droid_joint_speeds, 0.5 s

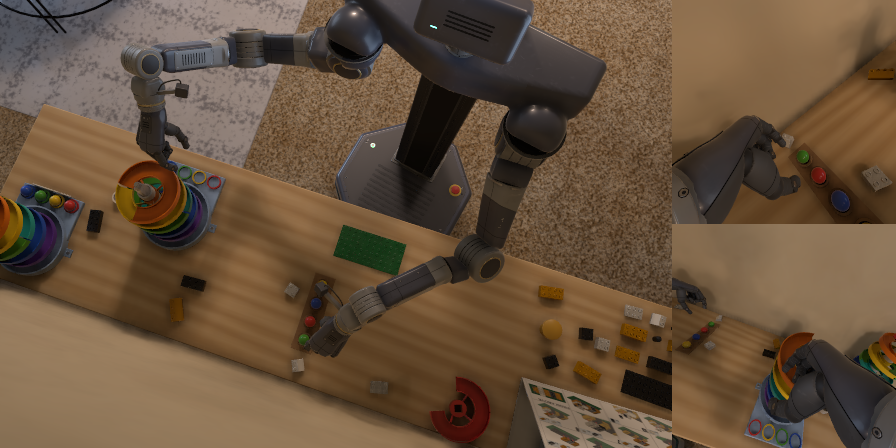R joints 75 67 -39 75 82 -98 -14, 463 -467 1034, -2 35 -94, 99 14 3, 28, tips 15 17 125, 15 77 126, 6 44 74, -10 40 66, -21 40 59. L joints 11 53 -53 63 31 -59 37, 654 18 842, -1 -26 -97, -100 7 -1, 31, tips 15 -15 125, 15 -79 126, 6 -43 74, -10 -40 66, -22 -39 60. Torso joints 547. Base. Camera 647 75 2250, -18 -11 -98, -50 86 0

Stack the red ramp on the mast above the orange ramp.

[0.05, -0.44, -0.17, 0.90, -0.20, 0.07, 0.32, 0.71, 0.000, 0.000, 0.000, 0.000, 0.000, 0.000, 0.000, 0.000, 0.000, 0.000, 0.000, 0.000, 0.000, 0.000, 0.000, -0.01, -0.12, -0.05, -0.03, -0.41, 0.01, 0.41, 0.67, 0.000, 0.000, 0.000, 0.000, 0.000, 0.000, 0.000, 0.000, 0.000, 0.000, 0.000, 0.000, 0.000, 0.000, 0.000, 0.002, 0.000, 0.000, 0.000]
